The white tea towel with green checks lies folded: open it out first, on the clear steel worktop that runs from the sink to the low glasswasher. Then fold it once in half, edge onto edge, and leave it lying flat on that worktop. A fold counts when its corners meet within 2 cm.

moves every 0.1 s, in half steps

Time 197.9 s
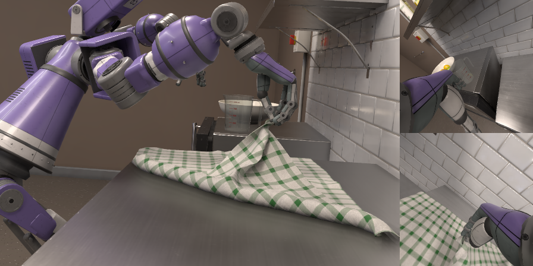C508 R540524495501600500600499505000t509546621i519550624m504557627r488548621e457512515 L492516673500600500425500434096t515512623i521394624m504394625r487393622e424478713

R471518597503464499500
R469518589502468501500m501486493e470526496
R479512553502480501500r500499500e480514497
R492504516e494502499
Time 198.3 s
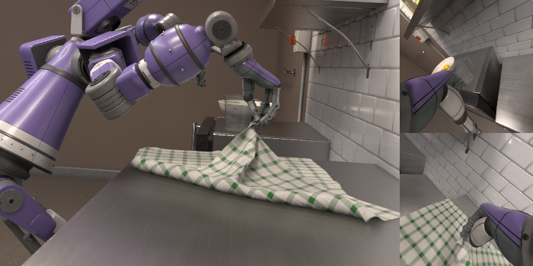C508 R534527512501600500596499527000t509547621i522547623m503557627r488548621e451518515 L492516673500600500425500434096t515512623i521394624m504394625r487393622e424478713

Rt509521490i498489495m501487494
Rt508514494i498494497m501489495
Rt507508497i499497498m501491496
hold
hold
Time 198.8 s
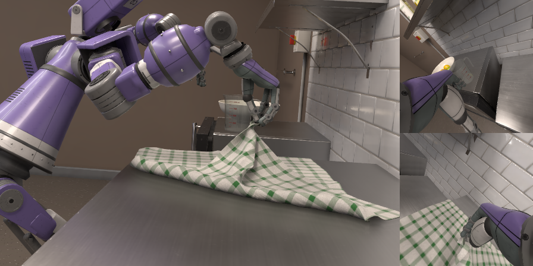C508 R534527512501600501596499527000t509547621i521547623m504558627r488547621e451518515 L492516673500600500425500434096t515512623i521394624m504394625r487393622e424478713

hold
R479512531500486500500
R457524563500474500500
R445528574499470502500t508510497i499496499m501490496
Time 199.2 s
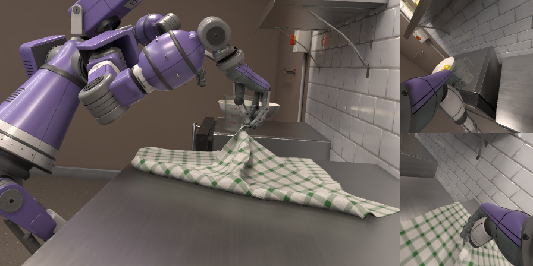C508 R529530521501600500592499539000t509547621i521547623m504558627r488547621e447521514 L492516673500600500425500434096t515512623i521394624m504394625r487393622e424478713

R444528573501468503500t508513495i499494498m501489495
R440530571502466501500t508516493i499492497m501488495
R436530566502466501500t509520491i499491495m500487494
R430528561502468501500t509522489i498489494m500486493
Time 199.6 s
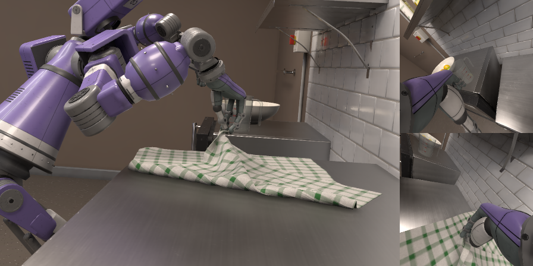C508 R516537535500600500580500560000t509547621i522546623m503558627r488547621e439528515 L492516673500600500425500434096t515512623i521394624m504394625r487393622e424478713

R425530557502468501500t510525486i498488493m501485492e448528508
R424532552502468501500i497489494m502485493
R424532545502470501500t510525487
R428530533502472501500
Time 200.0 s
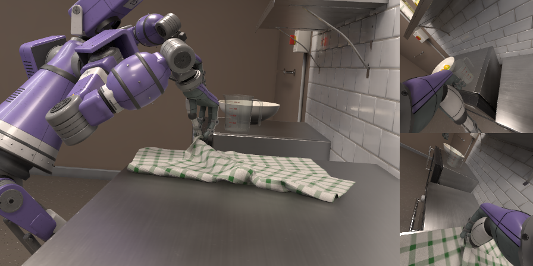C508 R501542545500600500567500574000t508547621i521545623m504558627r488547621e427535518 L492516673500600500425500434096t515512623i521394624m504394625r487393622e424478713

R432528527502474501500i499489494
R438526521502478501500
R447524517500482500500
R468516511499488502500t511521489i500490495m501485493
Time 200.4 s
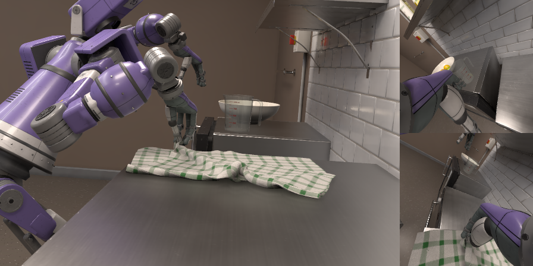C508 R488548550501600500553499585000t507548621i519546623m503559628r488547621e417540522 L492516673500600500425500434096t515512623i521394624m504394625r487393622e424478713

Rt510514494i501494497m501487494
Rt509507498i500498499m501489495
hold
hold
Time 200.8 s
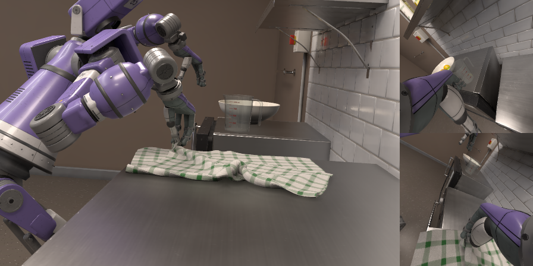C508 R487549551500600500551500586000t507547621i520545623m503559628r488547621e417541523 L492516673500600500425500434096t515512623i521394624m504394625r487393622e424478713

R502504508500496500500
R507508516500494500500
R509508520500494500500
R509508520500494500500m501490496
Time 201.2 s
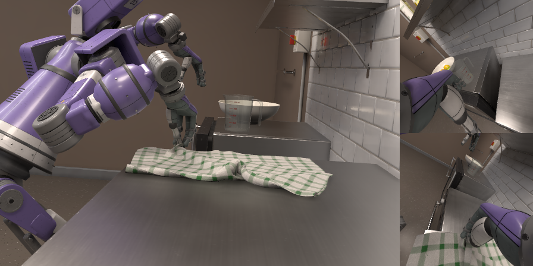C508 R488551554499600500548500588000t507547621i520545623m503559628r488547621e418541522 L492516673500600500425500434096t515512623i521394624m504394625r487393622e424478713

Rt509502500i501504501m501494497r499504501
R502500504t508490502i501513502m501501497r499511501
Rt508482503i501516502m501505497r500515501
R500500500t508480504i500520504m501505498r501510500
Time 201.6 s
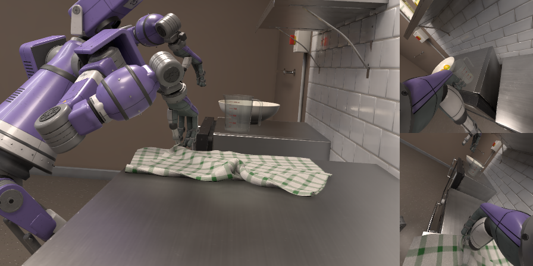C508 R489551555500600500547500588008t513536623i521557624m504561625r487559622e419541522 L492516673500600500425500434096t515512623i521394624m504394625r487393622e424478713

Rt506485502i500513502m500505500r500508499
Rt501495501i500505501
hold
R500498504t499499500i500501500m500502500r500504500
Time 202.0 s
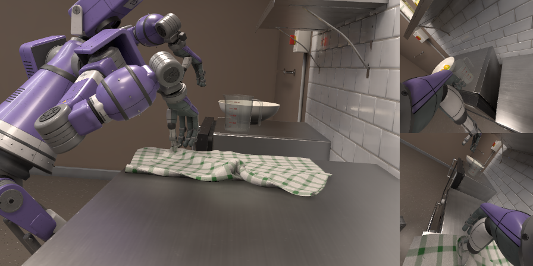C508 R489551555499600500547500588023t515527625i521565626m504565625r487565621e419541522 L492516673500600500425500434096t515512623i521394624m504394625r487393622e424478713

R500490523t500494500i500507500m500508500r500509500
R503478537500502500500t500491500i500510500m500510500r500510500
R529456518500510500500i500508500r500508500
R558440486501520498500
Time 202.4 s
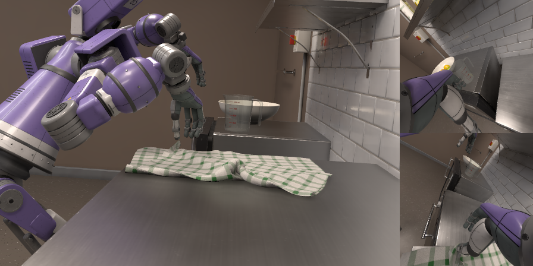C508 R493544559500600500551500586040t515519625i521575626m504575625r487575621e424538520 L492516673500600500425500434096t515512623i521394624m504394625r487393622e424478713

R577452462503524499500
R584472450500524500500
R587488445500524500500
R592496441501526498500
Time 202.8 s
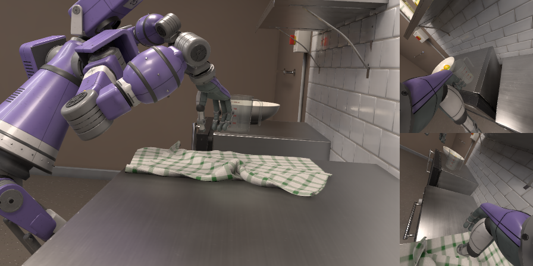C508 R511538548499600502566499575042t515519625i521575626m504575625r487576621e437531516 L492516673500600500425500434096t515512623i521394624m504394625r487393622e424478713

R589500442499526497500
R590500440499526497500
R589500442499524497500
R589502442499524497500
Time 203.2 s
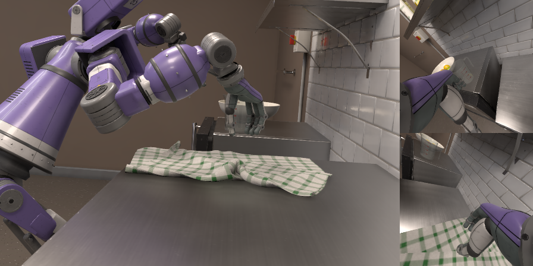C508 R531538536501600502579498561042t515519625i521575626m504575625r487576621e448526516 L492516673500600500425500434096t515512623i521394624m504394625r487393622e424478713

R590504440498526499500
R589506439498526499500
R589508439498524496500
R587510438498524496500
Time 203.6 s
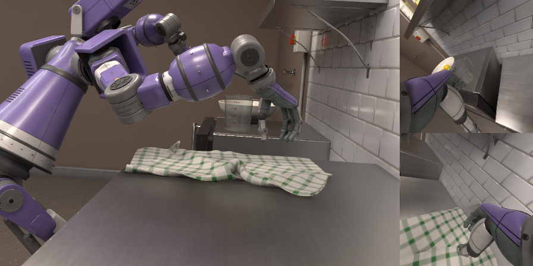C508 R550539523501600502589498546042t515519625i521575626m504575625r487576621e461521518 L492516673500600500425500434096t515512623i521394624m504394625r487393622e424478713

R588512436499526497500
R585514437499524497500
R578514442498522499500
R572514448498520499500
